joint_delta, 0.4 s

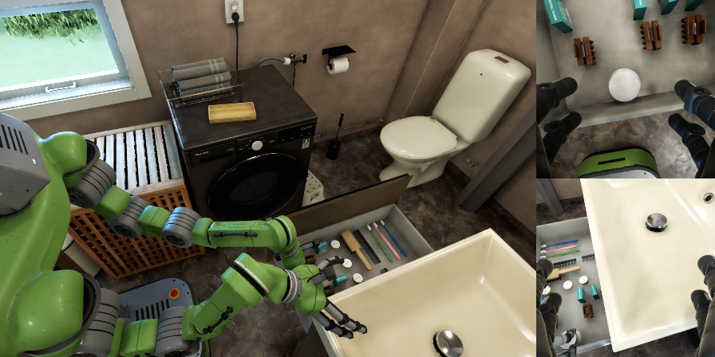R joints 14 -6 94 64 138 121 -132, 596 -328 422, 79 -20 -58, -25 -97 0, 126, tips 18 -74 147, 18 74 147, -18 74 147, -18 -74 147. L joints -35 30 51 33 32 -118 152, 610 -137 163, 32 -6 -95, -20 -98 0, 88, tips 18 52 147, 18 -52 146, -18 -52 146, -18 52 147. Torso joints 411. Camera 347 -472 1063, 26 61 -75, 93 -37 2

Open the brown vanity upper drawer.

R500501500499500500500500t500500500i500500500m500500500r500500500 L512564438439507525531488t500494500i500506500m500506500r500496500
